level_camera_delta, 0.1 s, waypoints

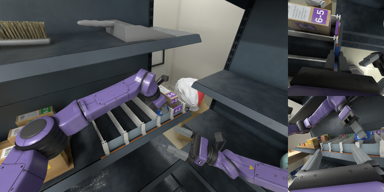R 119 433 334, -90 -15 41, 41 0 91, 94. L 91 407 477, 43 87 26, 53 -1 -85, 15. Base. Head 0 34. Camera 1400, 0 57 82, 100 0 0

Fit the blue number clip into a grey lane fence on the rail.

R500500500500500500501 L518506517501497500495 B500500500 E497499
